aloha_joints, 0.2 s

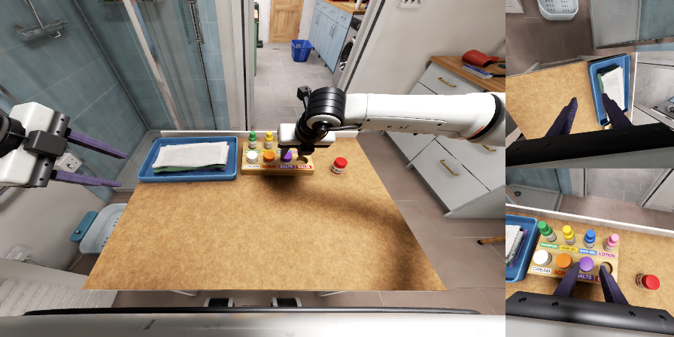R joints 94 36 -99 109 -117 75 77, 542 -129 84, 47 0 -88, 0 -100 0, 47. L joints 81 91 -68 129 -86 74 -54, 406 327 165, 40 -22 -89, 91 0 40, 60. Torso joints 290. Base. Head 0 50. Camera 147 0 475, 64 0 -76, 0 -100 0
[1.410, 1.597, -1.181, 2.257, -1.503, 1.285, -0.934, 0.47, 1.633, 0.628, -1.719, 1.895, -2.038, 1.317, 1.352, 0.37, 0.290, 0.000, 0.000, 0.000, -0.002, 0.871]

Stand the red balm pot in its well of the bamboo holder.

[1.408, 1.597, -1.183, 2.258, -1.506, 1.282, -0.933, 0.47, 1.640, 0.717, -1.718, 1.952, -2.034, 1.314, 1.307, 0.43, 0.292, 0.000, 0.000, 0.000, -0.001, 0.871]
